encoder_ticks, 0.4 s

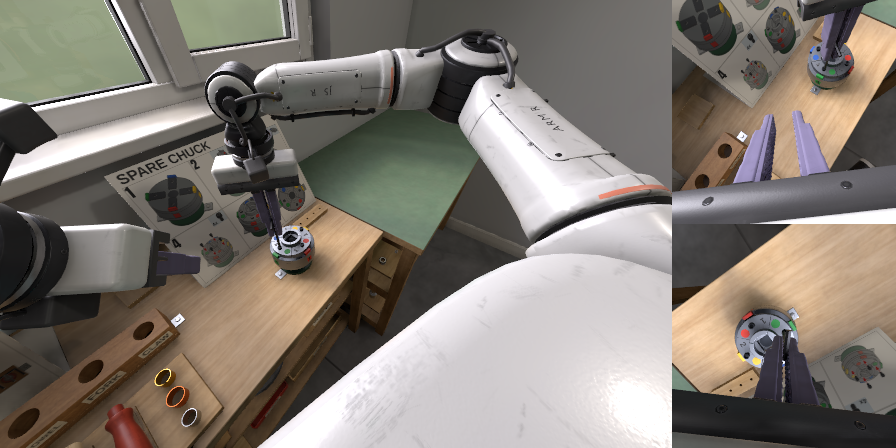R joints 105 30 -100 93 -78 87 -96, 482 -123 158, 1 0 -100, 38 93 0, 5. L joints 85 30 -62 131 -108 99 64, 407 35 242, 47 -27 -84, -50 -87 0, 23. Torso joints 314. Base. Camera 137 -46 505, 58 -39 -71, -56 -83 0
3243,2384,911,3105,1163,3037,956,5,3013,2386,1340,3539,816,3178,2777,23,314,0,0,2048

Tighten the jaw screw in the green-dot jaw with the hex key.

3222,2389,938,3104,1149,3050,471,0,3013,2387,1339,3540,815,3178,2777,23,315,0,0,2048
